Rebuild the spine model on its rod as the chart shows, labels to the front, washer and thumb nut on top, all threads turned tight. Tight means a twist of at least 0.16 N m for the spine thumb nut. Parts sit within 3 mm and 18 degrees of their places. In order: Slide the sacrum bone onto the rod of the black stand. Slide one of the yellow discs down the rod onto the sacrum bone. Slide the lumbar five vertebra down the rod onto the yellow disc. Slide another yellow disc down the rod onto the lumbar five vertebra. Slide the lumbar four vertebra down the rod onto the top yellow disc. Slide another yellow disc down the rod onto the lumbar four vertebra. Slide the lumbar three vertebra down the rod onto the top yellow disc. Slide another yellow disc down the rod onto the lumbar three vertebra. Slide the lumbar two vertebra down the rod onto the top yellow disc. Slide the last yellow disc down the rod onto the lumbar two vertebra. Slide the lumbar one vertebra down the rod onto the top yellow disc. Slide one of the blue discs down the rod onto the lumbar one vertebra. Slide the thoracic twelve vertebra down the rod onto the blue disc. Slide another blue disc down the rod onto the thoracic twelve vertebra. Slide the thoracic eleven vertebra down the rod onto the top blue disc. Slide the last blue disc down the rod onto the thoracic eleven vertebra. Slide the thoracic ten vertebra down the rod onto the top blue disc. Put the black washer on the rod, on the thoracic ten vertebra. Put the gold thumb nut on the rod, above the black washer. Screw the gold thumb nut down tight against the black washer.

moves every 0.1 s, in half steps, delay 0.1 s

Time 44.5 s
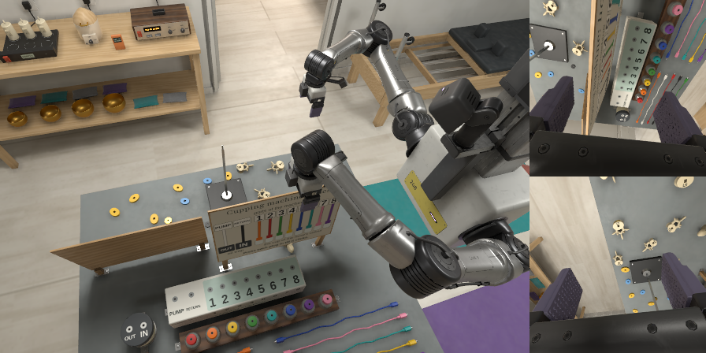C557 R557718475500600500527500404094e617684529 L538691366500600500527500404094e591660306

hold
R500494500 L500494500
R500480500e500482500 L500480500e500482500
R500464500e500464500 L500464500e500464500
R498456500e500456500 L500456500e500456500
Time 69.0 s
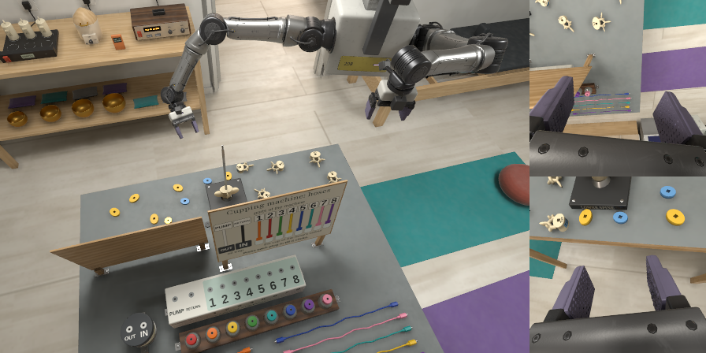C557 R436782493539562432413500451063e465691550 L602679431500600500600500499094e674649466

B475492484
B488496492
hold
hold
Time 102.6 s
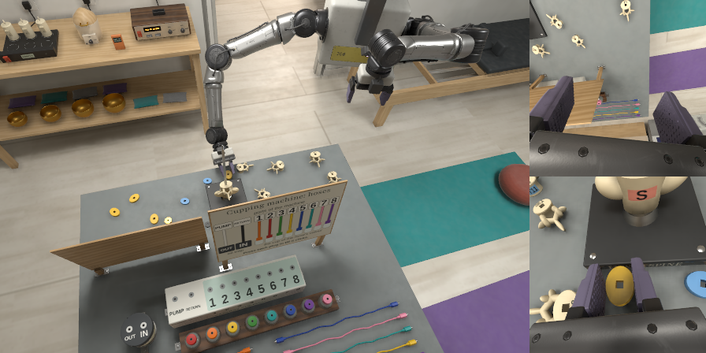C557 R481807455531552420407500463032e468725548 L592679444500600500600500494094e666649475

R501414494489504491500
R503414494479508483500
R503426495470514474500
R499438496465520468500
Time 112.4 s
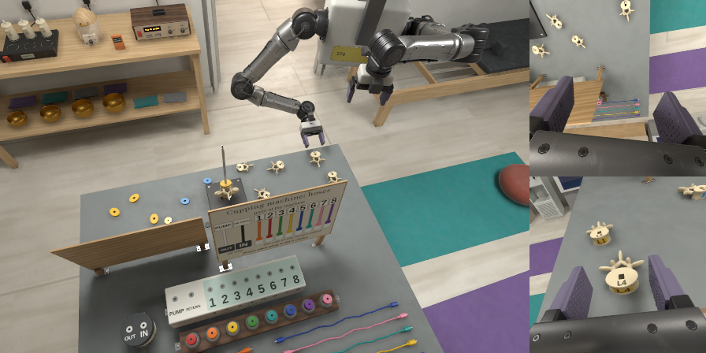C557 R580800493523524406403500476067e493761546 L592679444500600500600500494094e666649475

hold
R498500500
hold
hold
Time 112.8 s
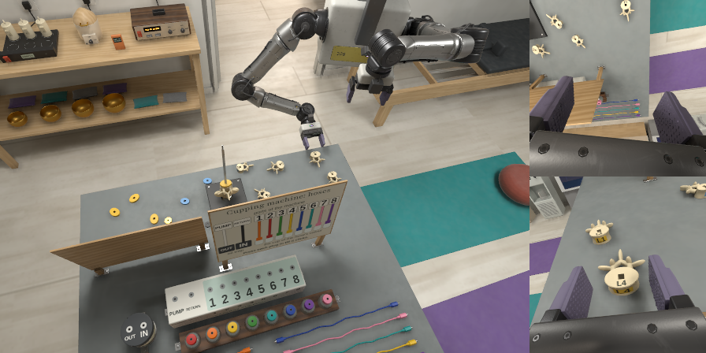C557 R580801492523524406403500476067e493761546 L592679444500600500600500494094e666649475

R503506492
R506514483
R507522475
R507528475
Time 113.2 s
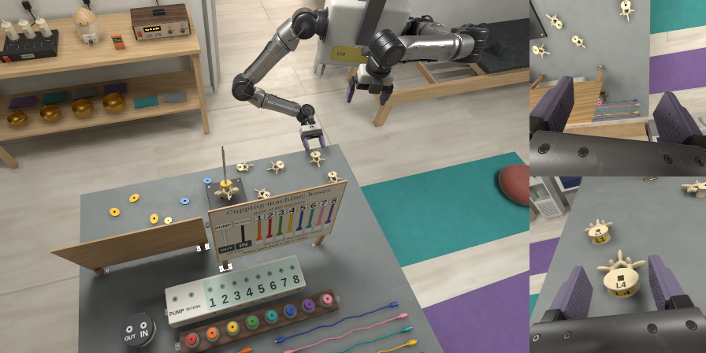C557 R581802490523524406403500476067e494762545 L592679444500600500600500494094e666649475

R505526481
R504520487e508502487
R501512494
hold
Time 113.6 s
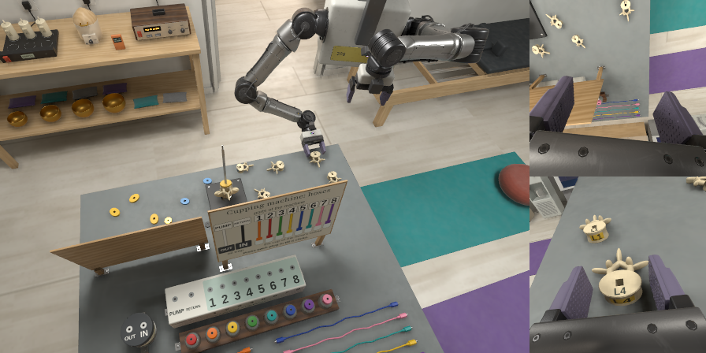C557 R582808486523524406403500476067e497764542 L592679444500600500600500494094e666649475

R500502502502498500500
hold
hold
R500500500500500500470
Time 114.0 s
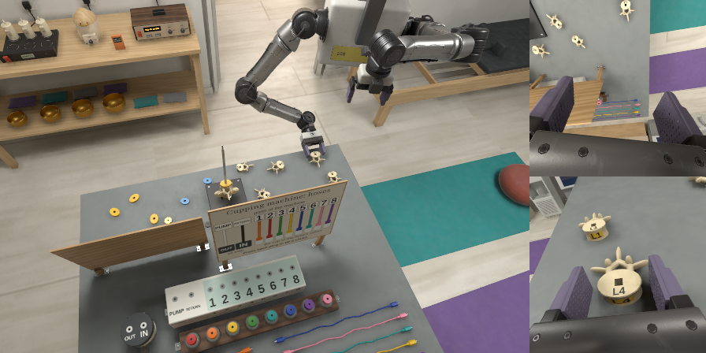C557 R582809486524525406403500475067e497763542 L592679444500600500600500494094e666649475

hold
hold
hold
hold
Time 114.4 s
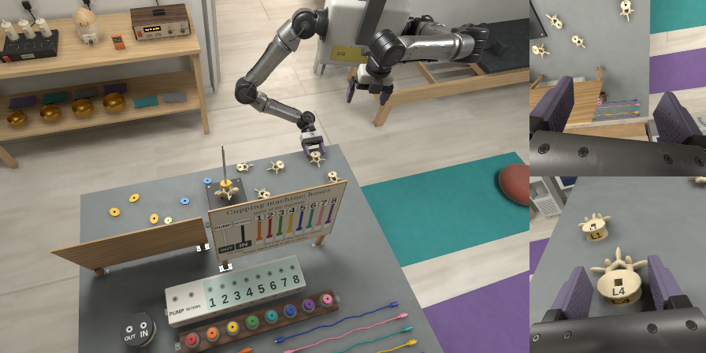C557 R582809486524525406403500475061e497763542 L592679444500600500600500494094e666649475

hold
hold
hold
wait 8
R500484500
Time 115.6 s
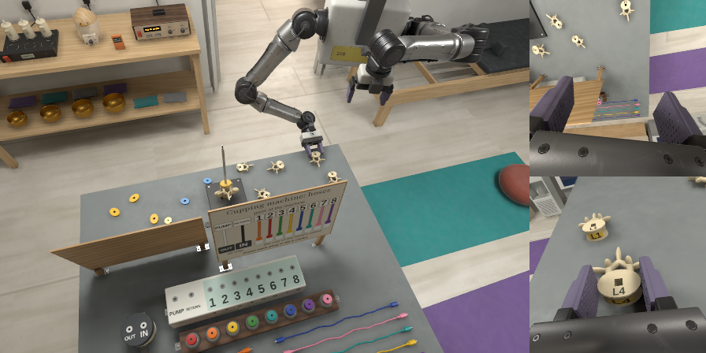C557 R582809486524525406403500475048e497763542 L592679444500600500600500494094e666649475

R500464500
R498440498
R491420495
R476408487
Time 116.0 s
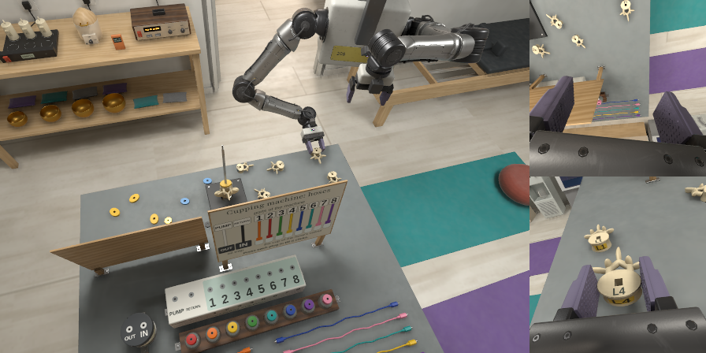C557 R581799486524525406403500475048e495761542 L592679444500600500600500494094e666649475

R459406479e450446491
R440416476e441432496
R424426476e435418511
R411436482e431408526
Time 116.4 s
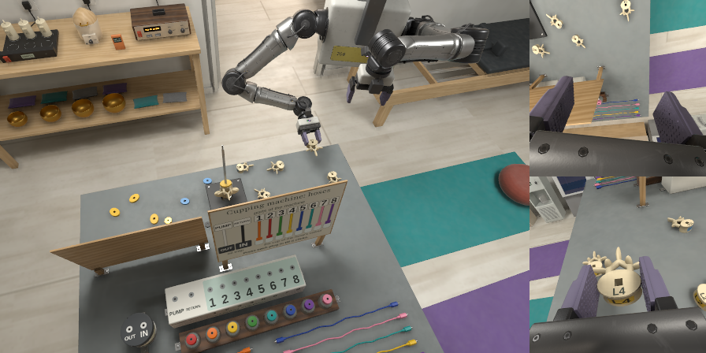C557 R571780482524525406403500475048e484750540 L592679444500600500600500494094e666649475

R405442487e432402537
R402448489500502498500e440400547
R400452491500504500500e449398553
R398456494500506500500
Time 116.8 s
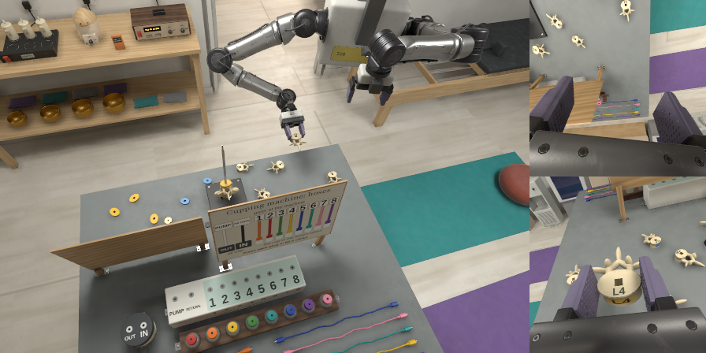C557 R550767479523525406403501476048e470729548 L592679444500600500600500494094e666649475

R397456496500508500500
R395456498502512502500
R397454500502514502500
R397454500502516500500
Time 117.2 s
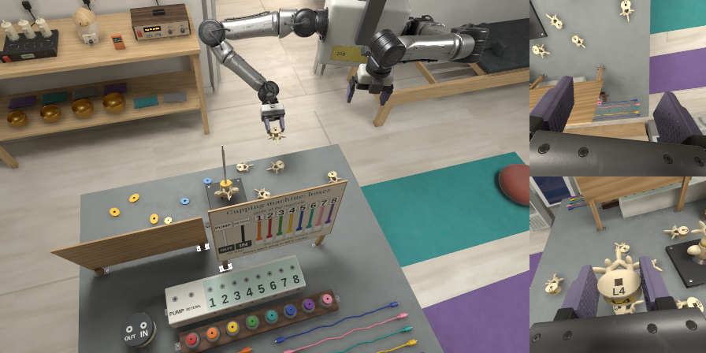C557 R527758478516526405401500483048e462707561 L592679444500600500600500494094e666649475

R397454500502516500500
R397450502504516501500
R398448504504518501500
R400446508504518499500e514430561
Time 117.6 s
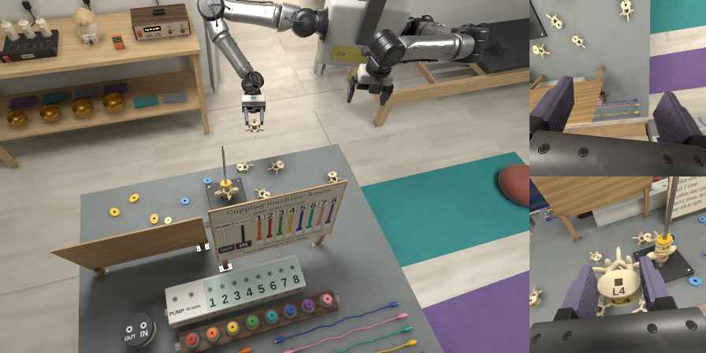C557 R505747479505529404400500495048e462688574 L592679444500600500600500494094e666649475

R403444513504518499500e520438560
R402446521504520499500e524442559
R403448529504520499500
R404452535504520501500
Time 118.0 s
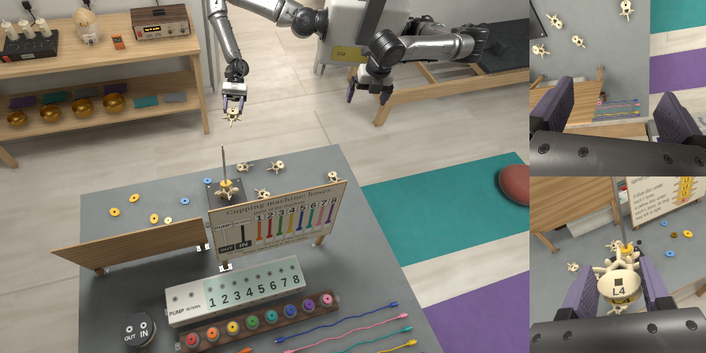C557 R483735482491532406400501509048e466673587 L592679444500600500600500494094e666649475

R400458540504520501500
R399466544504522499500
R399474546504522499500
R399480546504520499500
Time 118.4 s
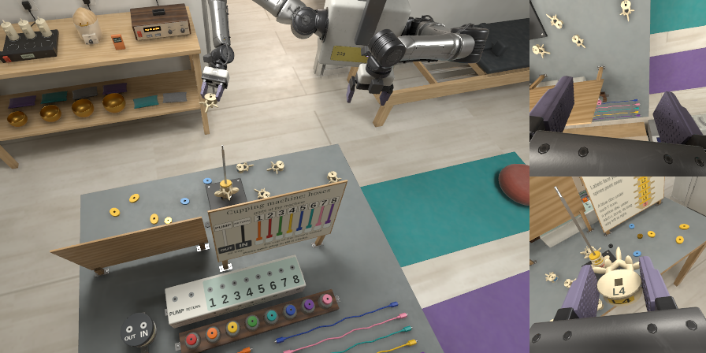C557 R461727491477535409403500525048e473663598 L592679444500600500600500494094e666649475

R398486548504520499500
R398490552502520500500
R398496554504518497500
R401498556504518497500
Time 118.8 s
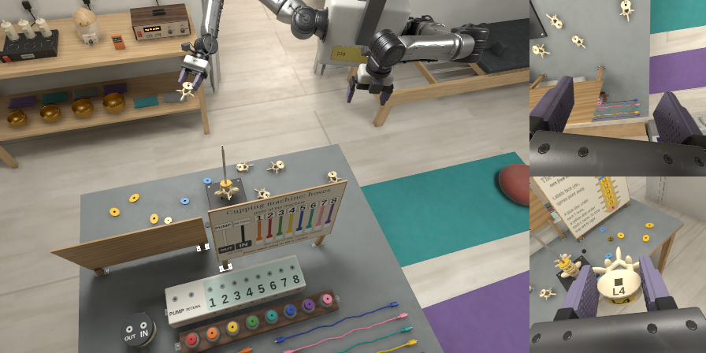C557 R439724502464538414408500539048e477662606 L592679444500600500600500494094e666649475

R401498558504520499500
R401498558504520499500
R401498558504518497500
R403500558504516497500
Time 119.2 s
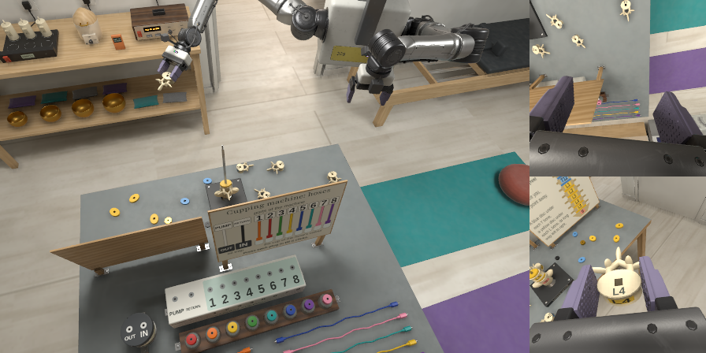C557 R417723515453541421414500551048e478667612 L592679444500600500600500494094e666649475

R403500558502512500500
R405500557502508500500
R407498555500506500500
R414498550
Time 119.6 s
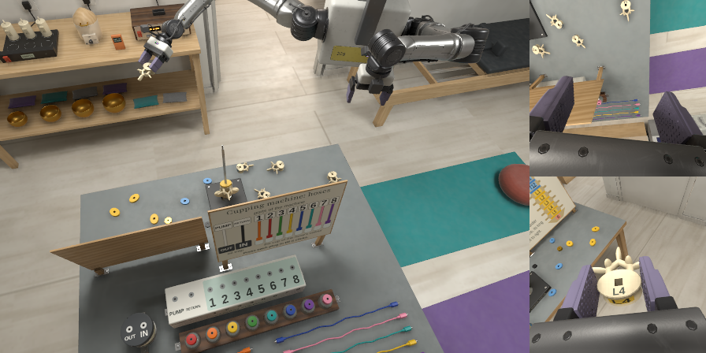C557 R396724528448543426418501558048e477679615 L592679444500600500600500494094e666649475

R425500545
R444500534
R463498521
R483498508
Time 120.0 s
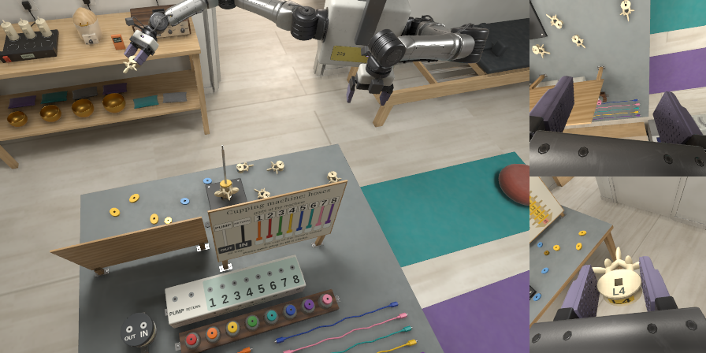C557 R381723537447542426419501558048e475692614 L592679444500600500600500494094e666649475

hold
R500500500
hold
B501501500
B506502501
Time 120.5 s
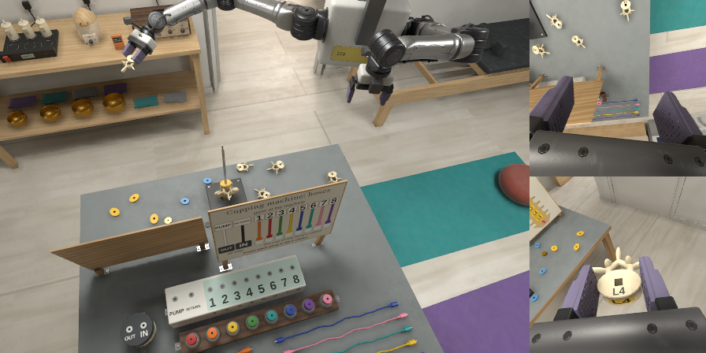C557 R380723537447542426419500558048e474693612 L592679444500600500600500494094e666649475

B515505503
R499498496500500500500 B526509506
B536512508
B544515510
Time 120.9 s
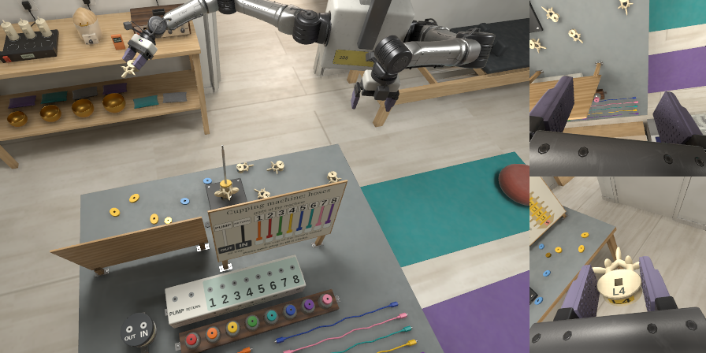C557 R383723526448542426418500557048e475693605 L596680435500600500600500495094e668649469

B551518511
B557519513
B561519513
B563519514
